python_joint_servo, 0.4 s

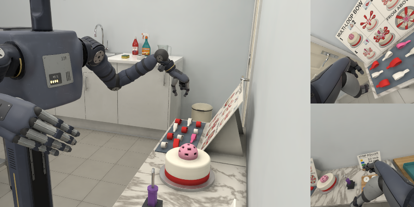R joints 50 97 -48 111 130 -39 21, 480 -343 321, 7 77 -64, 100 -9 0, 96, tips 15 -12 123, 21 106 124, 4 106 125, -13 107 122, -28 104 102. L joints -24 49 51 119 46 -88 4, 354 580 175, -6 19 -98, -95 -30 0, 18, tips 15 -23 124, 15 -69 125, 6 -44 74, -10 -41 66, -22 -39 60. Torso joints 702. Base. Camera 928 -715 545, -47 84 -29, 87 49 2
right.servo_j([0.867, 1.702, -0.836, 1.938, 2.277, -0.678, 0.369])
right.gripper.move(0.096)
right.move_thumb(0.015, -0.012, 0.123)
right.move_index(0.021, 0.106, 0.124)
right.move_middle(0.004, 0.106, 0.125)
right.move_ring(-0.013, 0.107, 0.122)
right.move_little(-0.028, 0.104, 0.102)
left.servo_j([-0.410, 0.852, 0.885, 2.080, 0.803, -1.528, 0.066])
left.gripper.move(0.018)
left.move_thumb(0.015, -0.023, 0.124)
left.move_index(0.015, -0.069, 0.125)
left.move_middle(0.006, -0.044, 0.074)
left.move_ring(-0.010, -0.041, 0.066)
left.move_little(-0.022, -0.039, 0.060)
torso.move(0.702)
base.move(0.000, 0.000, 0.000)

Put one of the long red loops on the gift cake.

right.servo_j([0.867, 1.702, -0.834, 1.940, 2.271, -0.679, 0.376])
left.servo_j([-0.572, 0.723, 0.590, 2.110, 0.218, -1.178, -0.007])
left.gripper.move(0.019)
left.move_thumb(0.015, -0.023, 0.125)
left.move_index(0.015, -0.070, 0.125)
left.move_middle(0.006, -0.044, 0.075)
left.move_little(-0.021, -0.039, 0.059)
